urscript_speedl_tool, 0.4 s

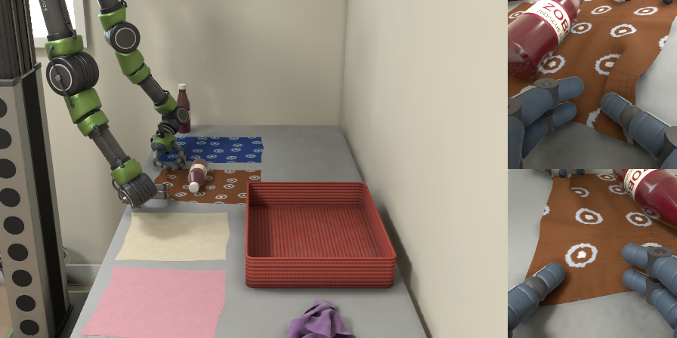R -296 770 1740, 31 39 87, 95 -19 -26, 46, tips 0 -31 145, 12 32 147, -12 32 147. L -269 772 1967, 34 38 -86, -93 26 -25, 16, tips 0 16 144, 12 -16 146, -12 -20 146. Base. Camera 1587, 0 37 93, 100 0 0

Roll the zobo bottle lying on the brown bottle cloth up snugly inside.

speedl(in_tool([-0.002, 0.002, 0.001, 0.00, 0.00, 0.00]), a=5) # right
rq_move(163) # right
set_thumb([0.000, 0.009, 0.001]) # right
set_index([0.000, -0.006, 0.000]) # right
set_middle([0.000, -0.006, 0.000]) # right
speedl(in_tool([0.000, 0.000, 0.000, 0.00, 0.00, 0.00]), a=5) # left
rq_move(220) # left
set_thumb([0.000, 0.000, 0.000]) # left
set_index([0.000, 0.000, 0.000]) # left
set_middle([0.000, 0.000, 0.000]) # left
set_base([0.000, 0.000, 0.000])
